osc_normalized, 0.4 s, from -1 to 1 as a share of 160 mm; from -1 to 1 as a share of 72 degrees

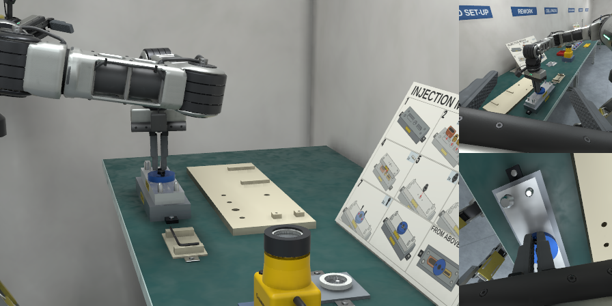R 384 -19 79, 0 0 -100, 92 -39 0, 7. L 253 289 318, 34 -94 -7, -89 -29 -35, 110. Base. Camera -229 -1406 471, 48 85 -24, 87 -49 0

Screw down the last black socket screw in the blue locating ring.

[0.014, -0.011, 0.006, -0.002, 0.001, -0.368, 0.61, 0.000, 0.000, 0.000, 0.000, 0.000, 0.000, -1.00, 0.000, 0.000, 0.000]
